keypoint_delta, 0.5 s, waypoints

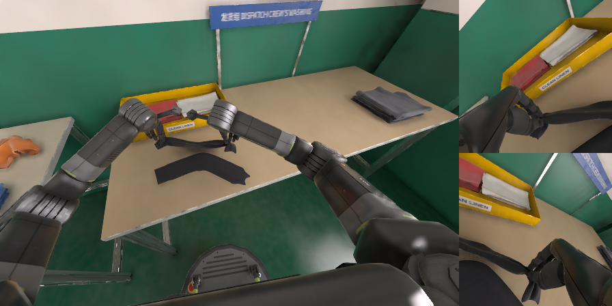R -7 457 442, 0 100 0, 23 0 97, 0, tips 15 37 125, 22 50 126, 4 50 126, -13 47 122, -28 49 110. L -277 457 455, -1 100 3, 38 3 -92, 0, tips 15 -37 126, 21 -51 126, 7 -49 126, -13 -47 122, -28 -49 109. Base. Head -8 48. Camera 560, 1 78 63, 100 -1 0

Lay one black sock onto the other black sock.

R531494467499501501498500501t505535483i497480490m501490495r500500500l500501500 L529494451501499499500499499t504462481i498519491m498511494r500500500l500500500 B500500500
